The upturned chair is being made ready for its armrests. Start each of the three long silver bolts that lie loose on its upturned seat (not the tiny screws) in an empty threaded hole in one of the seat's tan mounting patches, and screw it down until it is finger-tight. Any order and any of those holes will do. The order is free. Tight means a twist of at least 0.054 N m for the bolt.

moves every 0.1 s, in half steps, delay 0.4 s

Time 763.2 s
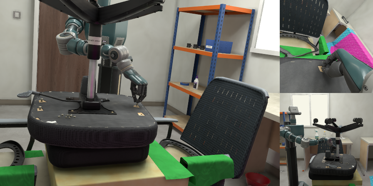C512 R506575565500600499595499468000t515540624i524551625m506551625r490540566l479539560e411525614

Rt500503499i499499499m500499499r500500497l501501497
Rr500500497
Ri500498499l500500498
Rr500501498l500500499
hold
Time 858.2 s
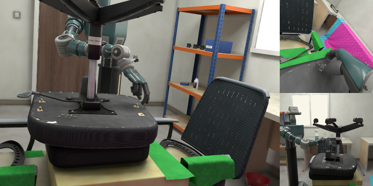C512 R505574565500600500583500444038t565560609i527617618m507609628r488555608l478543583e410528616

Rt497481512i491455526m499444522r501473514l503493505
Rt484469513i492425525m501406497r504422508l509453513
Rt472459505i496425511m502413464r507406470l516424489
Rt468460496i499454500m502451450r506434451l515436465
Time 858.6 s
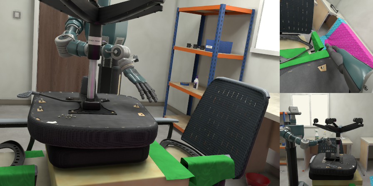C512 R505574565500600500583500444029t561601575i526639601m504650606r483638604l458616592e410528616

Rt478475493i500483497m501486467r503478457l513470461
Rt487486495l506495479
Rt494496495i501496499m500499496r500500493
R499498502498500499500t497498498i501496499l501500495
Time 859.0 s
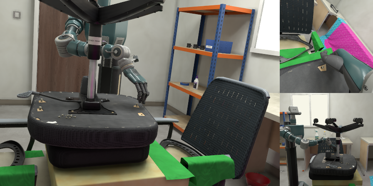C512 R505574565500600500583500444000t540566588i517561628m505549596r489548596l468552594e410528616

R499500502492500499500t499499498i500497499l500501496
R501500503483498499500
R500502504477498499500
R500502504473498497500
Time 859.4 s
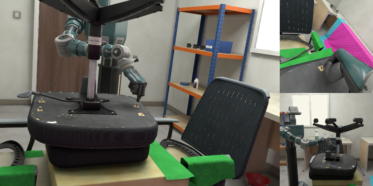C512 R505574565500600500583500444000t522545581i517549625m506543574r490540566l478538562e410528616

R500504506472498495500
R502502505474498495500
R500502504479498498500
R501500503486498498500
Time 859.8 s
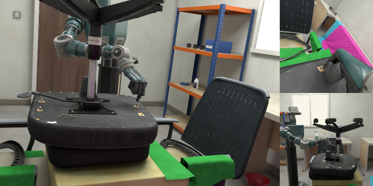C512 R505575565501599487583492445000t521544580i517548625m506543574r490540566l478539559e407530616

R499500502492498499500
hold
hold
hold
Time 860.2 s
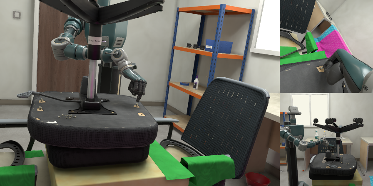C512 R505575565503596471584481449000t521544580i517548625m506543574r490540566l478539559e404533618

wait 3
R499504502
R499508502
R499508502
hold
hold
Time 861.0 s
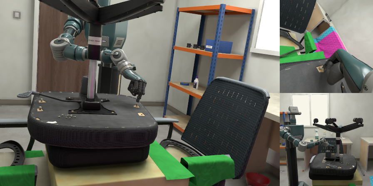C512 R505575564504595469584480450000t521544580i517548625m506543574r490540566l478539559e403534618

hold
R499500502
R499502502
R499506502
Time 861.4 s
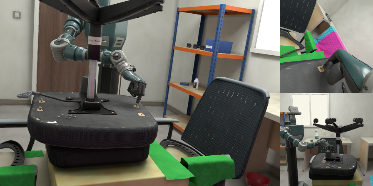C512 R505577564504595469584480450000t521544580i517548625m506543574r490540566l478539559e404534618

R499506502
R499506502
R499506502i500499500
hold
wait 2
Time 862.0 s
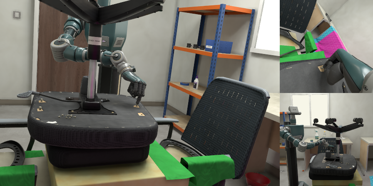C512 R505577564504595469584480450000t521544580i517548625m506543574r490540566l478539559e404535619

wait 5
R500504500
R503504499
R503506499
R503506497
R501504498i500502501
hold
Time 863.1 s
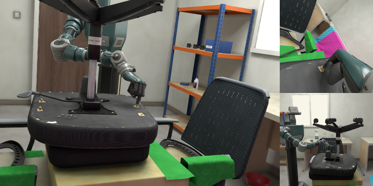C512 R506577564504595469584480450000t521544580i517546624m506543574r490540566l478539559e404535619

hold
R500506500i499504501
hold
Ri499503501
hold
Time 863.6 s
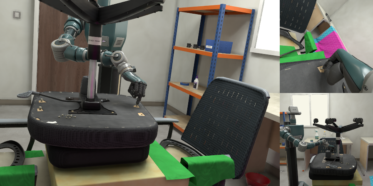C512 R506577564504595469584480450000t521544580i518546624m506543574r490540566l478539559e404535619

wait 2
R501506498
hold
R501504498i499504501
hold
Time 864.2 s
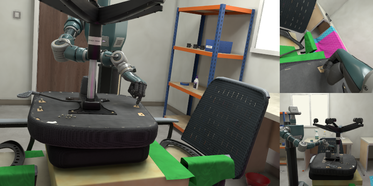C512 R506577564504595469584480450000t521544580i518546624m506543574r490540566l478539559e405535619

R501506498i499505502
Ri499506502
hold
Ri498508502
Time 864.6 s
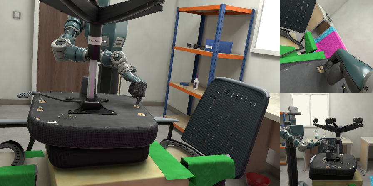C512 R506577563504595469584480450000t521544580i518545623m506543574r490540566l478539559e405535619

Ri499507502
R500504500
Ri499508502
hold
R501506498i498508502
R502506496i498509502
hold
R502504496
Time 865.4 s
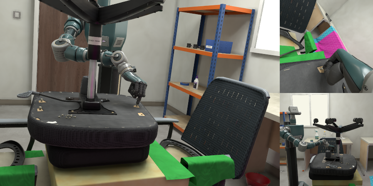C512 R506577563504595469584480450000t521544580i518545624m506543574r490540566l478539559e405534619

Ri498510503
hold
R501502503i499504501
Ri501496499
Ri501494498
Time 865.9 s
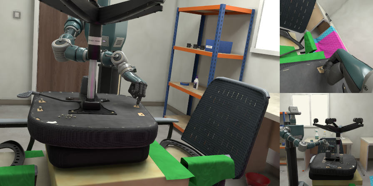C512 R506577563504595469584480450000t521544580i517548625m506543574r490540566l478539559e405534618

hold
hold
R499494502i500502501
R499488502
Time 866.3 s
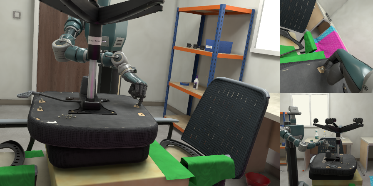C512 R506578563504595469584480450000t521544580i517552626m506543574r490540566l478539559e406535619

R498488506500502500500i500497499
R496494509i500496499
R498500510
R498502504
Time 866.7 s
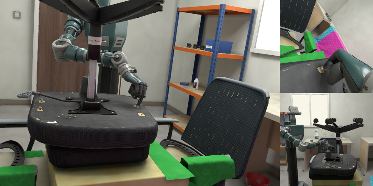C512 R506577563504595469584480450000t521544580i517551625m506543574r490540566l478539559e405534618

hold
hold
hold
hold
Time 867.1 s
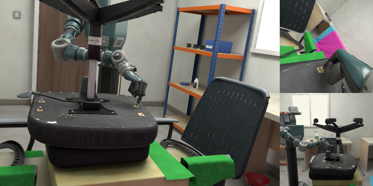C512 R506577564504595469584480449000t521544580i517548625m506543574r490540566l478539559e405535619

hold
R501500503
R501504503
R499506502
R499506502
R499508502
hold
R499506502i500501500
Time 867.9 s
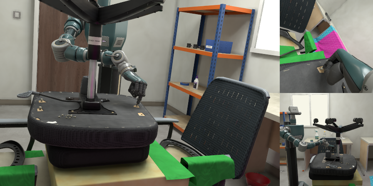C512 R506577564504595469584480449000t521544580i517547624m506543574r490540566l478539559e405535619

hold
Ri500499500
Ri500503501
hold
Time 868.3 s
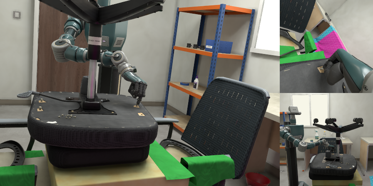C512 R506577564504595469584480449000t521544580i517548624m506543574r490540566l478539559e405535619

Ri500501500
Ri499502501
R499508502i499503501
R497514503i499502501
R497518503i500500499
R497522503i500500499
R495524502i500498499
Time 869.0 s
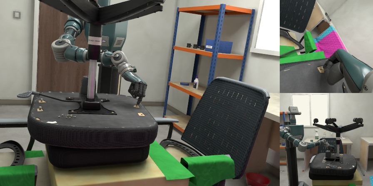C512 R506577564504595469584480449000t521544580i517549625m506543574r490540566l478539559e405535619

R495524502501500503500
R497512503
R497512503i501494498
R497514503i501493498
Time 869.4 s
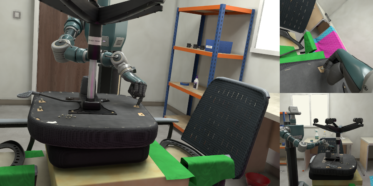C512 R506579564504595469584480449000t521544580i516554626m506543574r490540566l478539559e405536619

R497518503i501492498
R497516503i501492497
Ri502491497
Ri502491496
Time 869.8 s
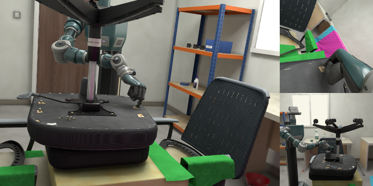C512 R505581564504595468584480449000t521544580i517551625m506543574r490540566l478539559e405537620

Ri501492497
Ri501491496
Ri502489496
Ri502489495
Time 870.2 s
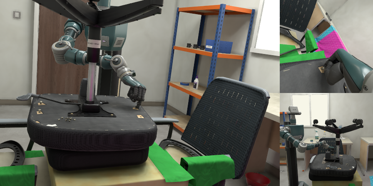C512 R505582563504595468584479449000t521544580i517549625m506543574r490540566l478539559e405537620

Ri502488495
R500496500500500500500i502489495
R502490496i502488495
R502482496i502488495
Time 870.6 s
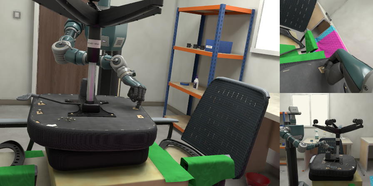C512 R506582563504595468584479449000t521544580i518548625m506543574r490540566l478539559e405537620

R500472500i501489495
R497466503i501493496
R495472507i501492496
R495484507i499500500
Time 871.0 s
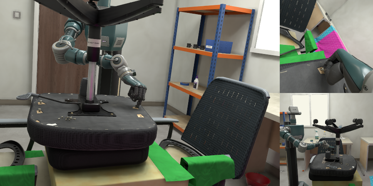C512 R506581562504595468584479449000t521544580i518543623m506543574r490540566l478539559e406537620

R498492506i498508504
hold
Ri499505502
Ri499503501
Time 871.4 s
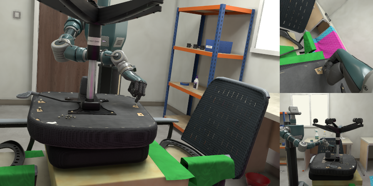C512 R505575563504595468584479449000t521544580i519539621m506543574r490540566l478539559e404535619

hold
hold
hold
Ri500501500
hold
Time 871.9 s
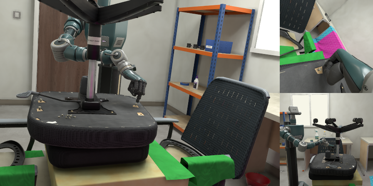C512 R505575563504595468584479449000t521544580i517547624m506543574r490540566l478539559e404535619

hold
R497502507501500503500
R495506513i500502501
R495506513
R497506507
hold
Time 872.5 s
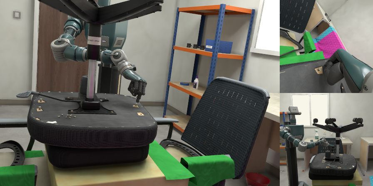C512 R505575563504595468584479449000t521544580i518546624m506543574r490540566l478539559e404534619

hold
hold
hold
hold
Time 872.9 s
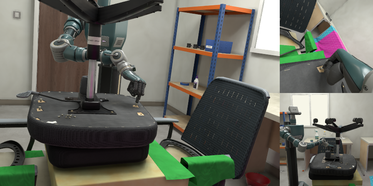C512 R505576565503595469584480449000t521544580i518547624m506543574r490540566l478539559e403535619

R501502503
R501504503
R501506503
R499508502
Ri499501500
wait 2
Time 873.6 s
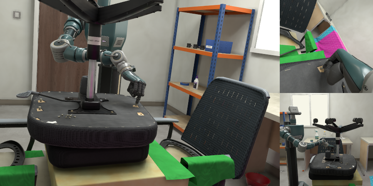C512 R505577565503595469584480449000t521544580i518547624m506543574r490540566l478539559e404536619

R499500502i499502501
R499494502
R500494500
R501496498
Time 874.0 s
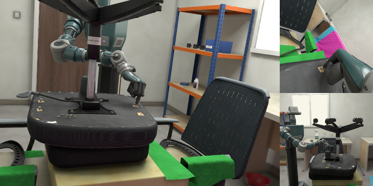C512 R505577565504595469584480450000t521544580i517546624m506543574r490540566l478539559e404536619

R503498499
Ri500499500
R501502503
R499504502
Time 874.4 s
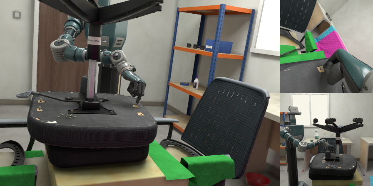C512 R505577565503595469584481449000t521544580i517549625m506543574r490540566l478539559e404535619

R499506502
R499508502
hold
hold
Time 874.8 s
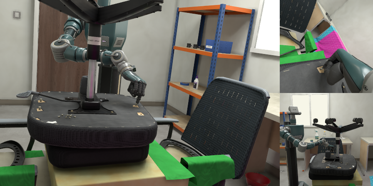C512 R505577565503595469584480449000t521544580i517547624m506543574r490540566l478539559e404535619

R499508502i500501500
R499510502
R497512503i500502501
R497514503
R497516503i499503501
R497520503
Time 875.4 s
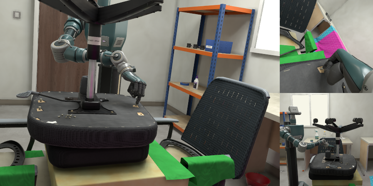C512 R505577564504595469584480450000t521544580i517546624m506543574r490540566l478539559e404536619

hold
hold
hold
hold
